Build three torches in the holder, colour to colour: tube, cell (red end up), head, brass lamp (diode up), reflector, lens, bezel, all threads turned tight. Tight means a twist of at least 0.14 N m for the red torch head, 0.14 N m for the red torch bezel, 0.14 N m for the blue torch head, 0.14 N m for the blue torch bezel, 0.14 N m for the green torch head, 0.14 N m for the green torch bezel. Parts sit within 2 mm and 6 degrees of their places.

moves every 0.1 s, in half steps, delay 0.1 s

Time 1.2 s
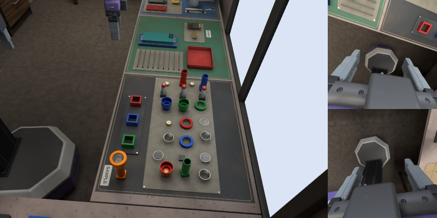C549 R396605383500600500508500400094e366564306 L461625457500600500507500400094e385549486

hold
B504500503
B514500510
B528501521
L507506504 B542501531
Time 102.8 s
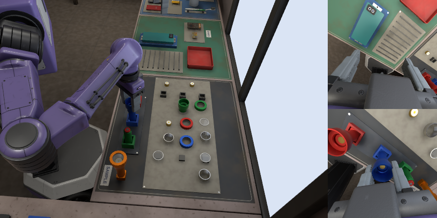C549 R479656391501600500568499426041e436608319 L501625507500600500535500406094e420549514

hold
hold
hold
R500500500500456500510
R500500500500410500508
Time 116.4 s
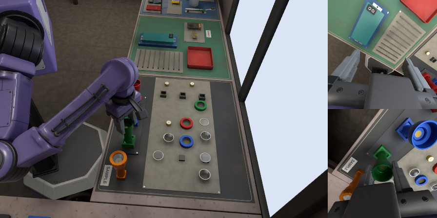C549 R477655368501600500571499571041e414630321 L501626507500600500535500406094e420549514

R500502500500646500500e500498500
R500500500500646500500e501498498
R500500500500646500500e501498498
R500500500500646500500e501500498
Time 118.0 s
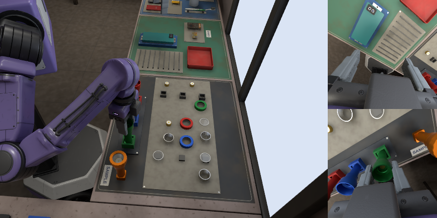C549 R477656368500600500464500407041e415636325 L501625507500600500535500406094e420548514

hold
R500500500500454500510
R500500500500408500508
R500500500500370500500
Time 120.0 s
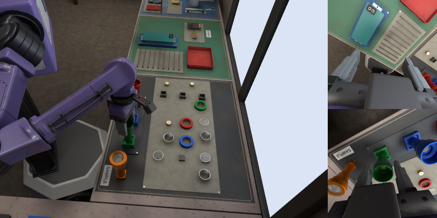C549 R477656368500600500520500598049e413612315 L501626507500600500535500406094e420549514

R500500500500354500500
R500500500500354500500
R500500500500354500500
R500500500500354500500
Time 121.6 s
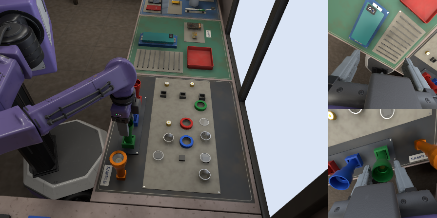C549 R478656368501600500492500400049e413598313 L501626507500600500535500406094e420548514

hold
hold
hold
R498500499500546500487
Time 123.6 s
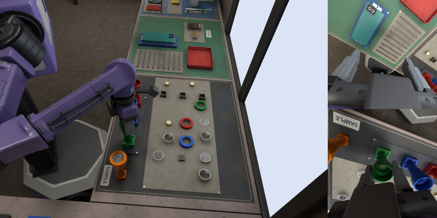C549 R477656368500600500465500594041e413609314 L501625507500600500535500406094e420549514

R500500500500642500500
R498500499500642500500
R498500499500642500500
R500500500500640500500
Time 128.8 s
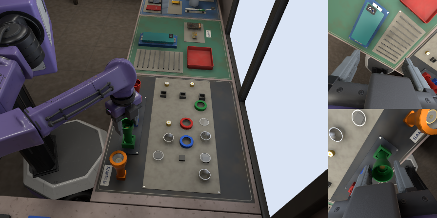C549 R477656368501600500435501424049e413601313 L501626507500600500535500406094e420549514

R500500500498366499500
R499500502500404500500
R499500502500446500500
hold
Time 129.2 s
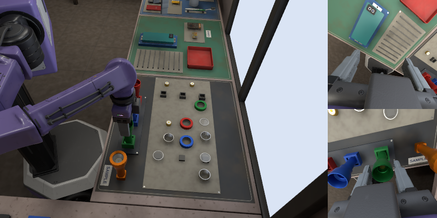C549 R477656368501600500497500400049e413598313 L501626507500600500535500406094e420549514

R500500500
hold
hold
R500500500500544500487
R500500500500588500500
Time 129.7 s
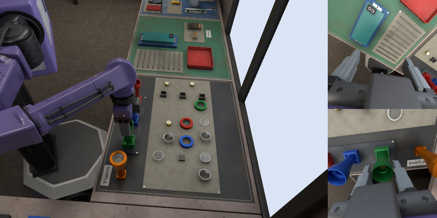C549 R477656368501600500502500400049e414598313 L501626507500600500535500406094e420549514

R500500500500624500500
R500500500500636500500
R500500500500638500493e498512499
R498500499500638500504
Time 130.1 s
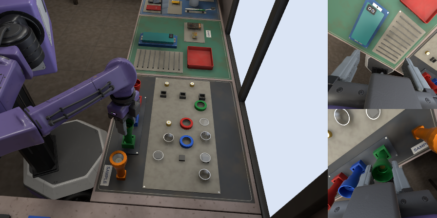C549 R478656368501600500448500415041e414600313 L501626507500600500535500406094e420549514

R498500499500638500500
R498500499500638500500
R498500499500640500500
R498500499500640500500
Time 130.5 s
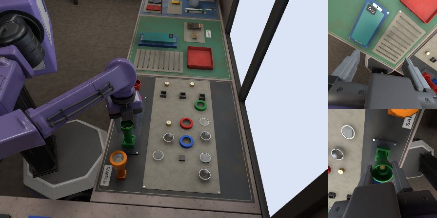C549 R478656368501600500403500477041e414602313 L501626507500600500535500406094e420548514

R498500499500640500500
R500500500500638500500
R500500500500638500500
R500500500500638500500
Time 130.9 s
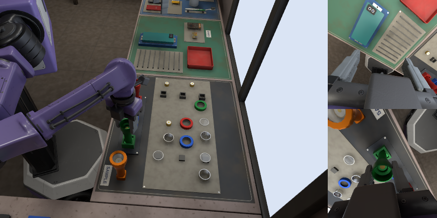C549 R478656368501600500415501553041e413606314 L501626507500600500535500406094e420548514

R500500500501640498500
R498500499501640498500
R500500500501638498500e498520504
R500500500500638500500
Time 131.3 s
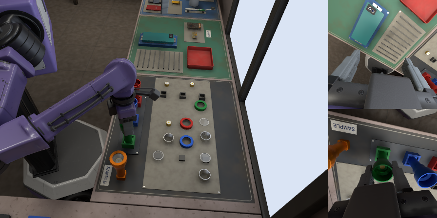C549 R477656368501600500478500598041e413610314 L501626507500600500535500406094e420548514

R500500500500638500500
R500500500500640500500
R500500500500640500500
R500500500500638500500
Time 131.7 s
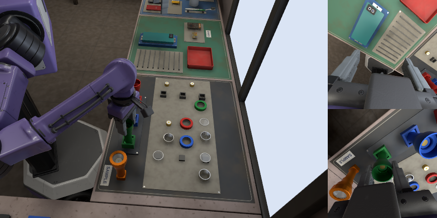C549 R477656368500600500554500584041e413614315 L501626507500600500535500406094e420549514

R500500500500638500500
R500500500500638500500
R500500500500640500500
R499500502500638500500
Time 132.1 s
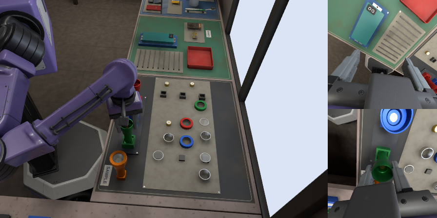C549 R478656368500600500598500521041e413619317 L501625507500600500535500406094e420549514

R499500502501638498500
R499500502501632498500
R500500500501596498500
hold
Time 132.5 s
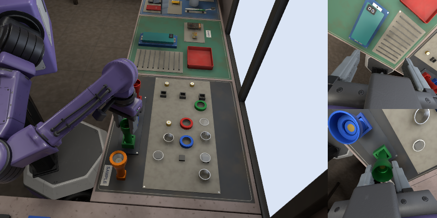C549 R477656368500600500584499446041e413625319 L501625507500600500535500406094e420549514

hold
hold
hold
R500500500500500500500
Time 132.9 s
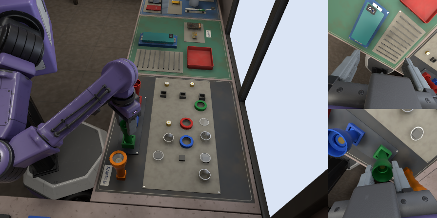C549 R477656368500600500570500428041e413627320 L501625507500600500535500406094e420549514

R500500500500482500510
R500500500500448500508
R500500500500418500500
R500500500500398500500
R500498500498392499500
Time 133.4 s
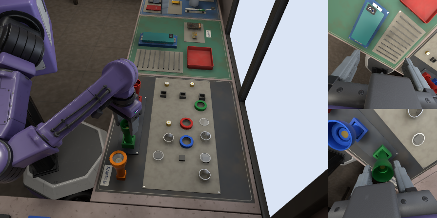C549 R477657368500600500584500446049e413625319 L501626507500600500535500406094e420549514

R499500502498390499500
R499500502500410500500
R500500500500444500500
R500500500500474500500
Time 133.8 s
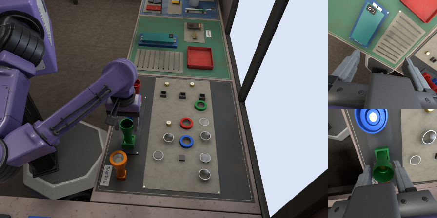C549 R477656368500600500600500503049e413620317 L501626507500600500535500406094e420549514

hold
hold
hold
R500498500500546500487
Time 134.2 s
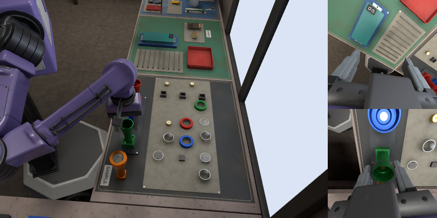C549 R477657368500600500599500514049e413619317 L501626507500600500535500406094e420549514

R500498500500590500500
R500500500500626500500
R500500500500634500500
R500500500501624498500
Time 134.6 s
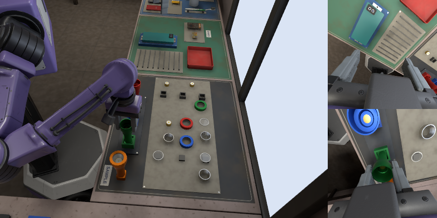C549 R477656368500600499597500476041e413622318 L501626507500600500535500406094e420549514

R500500500501610498493
R500500500501586498504
R500500500500566500500
R500500500500540500500
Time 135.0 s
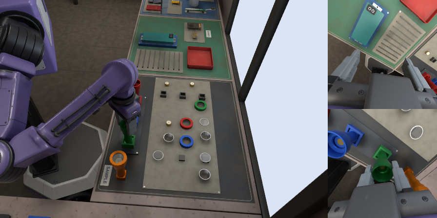C549 R477657368501600500563499423042e413627320 L501625507500600500535500406094e420549514

hold
hold
R500500500500502500500
hold
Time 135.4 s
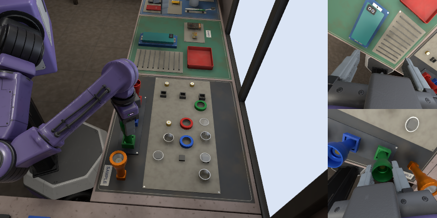C549 R477657368500600500549499413041e413629320 L501625507500600500535500406094e420549514

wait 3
R499500502500538500500
R499500502500572500500
R500500500500592500500
R500500500500586500500
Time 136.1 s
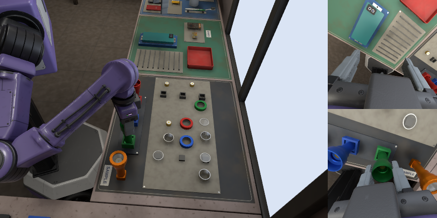C549 R477657368500600500535499406042e414630321 L501626507500600500535500406094e420549514

R500500500500560500500
hold
hold
hold
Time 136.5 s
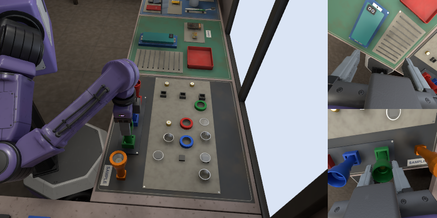C549 R478657368500600499498499400041e414633323 L501626507500600500535500406094e420549514

hold
R500500500500502500510
hold
hold
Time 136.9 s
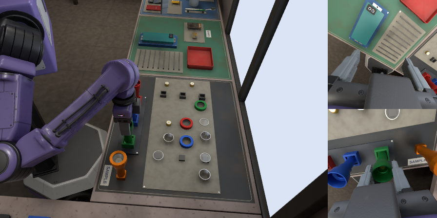C549 R478657368500600500497500400043e414633323 L501626507500600500535500406094e420549514

hold
R499496502
R499478502
R502460505500496500500
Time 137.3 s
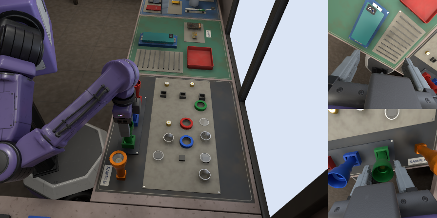C549 R477656368500600500496500400051e414633323 L501626507500600500535500406094e420549514

R520448527500474500500
R542450552500448500500
R565464581500424500500e621418495
R578478596500412500500e626372493
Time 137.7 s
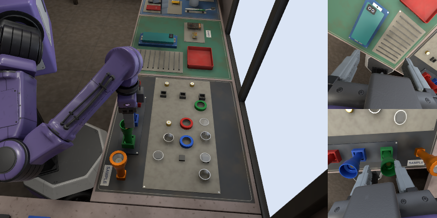C549 R481649373500600500513500401051e422628321 L500625507500600500535500406094e420549514

R574490590500418500500e608318494
R560496573503432499500e582274508
R551498562503446499500e560276528
R550500563505448498500e560314557
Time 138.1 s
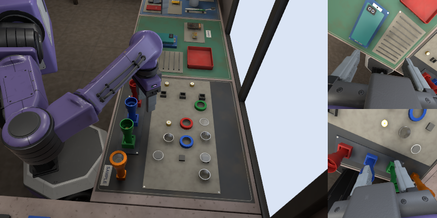C549 R493647386500600498555498417051e441601320 L501626507500600500535500406094e420548514

R562502583504434500500e576364582
R577506601504418500500
R586510615504404500500
R589512621504400500500
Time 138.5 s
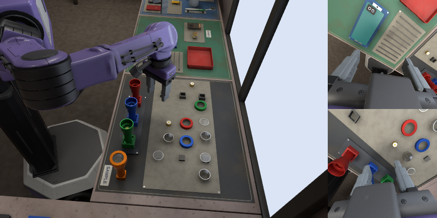C549 R503647399500600498582499443051e452573332 L501625507500600500535500406094e420549514

R588516620504398500500
R588520618503398499500
R588526616503398499500
R589532614503398499500
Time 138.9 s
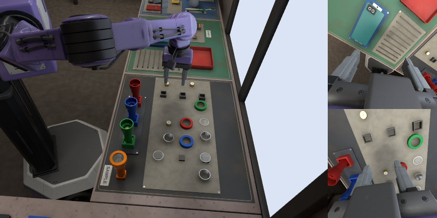C549 R518650418499600499600501497051e468567353 L501625507500600500535500406094e420549514

R586542610503398499500
R582552605504398497500
R572570594504400497500
R560582578504408497500
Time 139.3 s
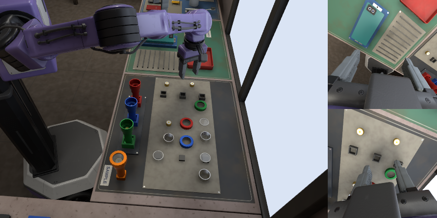C549 R532656435499600500586501552051e477573374 L501626507500600500535500406094e420549514

R540582551501424498500
R524568531501442498500
R511544513501466498500
hold
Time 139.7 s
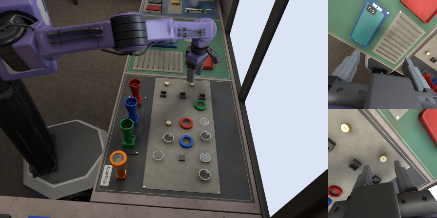C549 R539668444499600500557501582051e481584389 L501626507500600500535500406094e420549514

R500508500501494498500
R500502500
hold
R500500500500500500485
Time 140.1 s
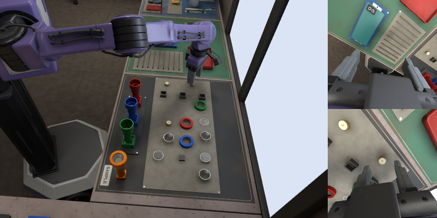C549 R539670444500600500553500585051e482586390 L501625507500600500535500406094e420549514

R499510502
R496528503
R495540504
R496544503
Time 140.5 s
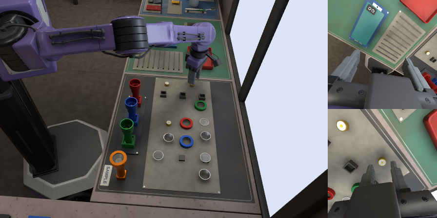C549 R539673444500600500553500585036e482587390 L501625507500600500535500406094e420549514

R497534501
R500520500
hold
hold
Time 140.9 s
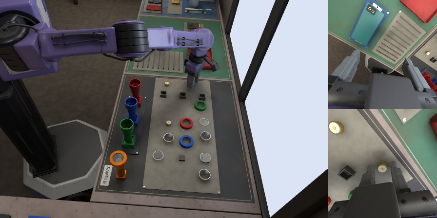C549 R538678445500600500553500585036e482590391 L501626507500600500535500406094e420549514

hold
R500500500500500500480
hold
hold
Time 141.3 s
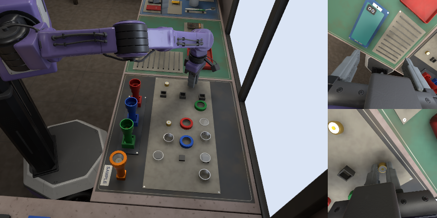C549 R538678445500600500553500585019e482591391 L501626507500600500535500406094e420549514

hold
R498496499500500500495
R498478499
R498456499
R493424496
R485398494
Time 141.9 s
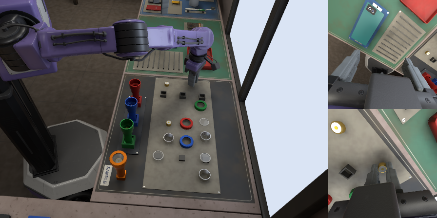C549 R538675444500600500553500585019e482589390 L501626507500600500535500406094e420549514

R469384486
R452382476
R429396464
R409412453
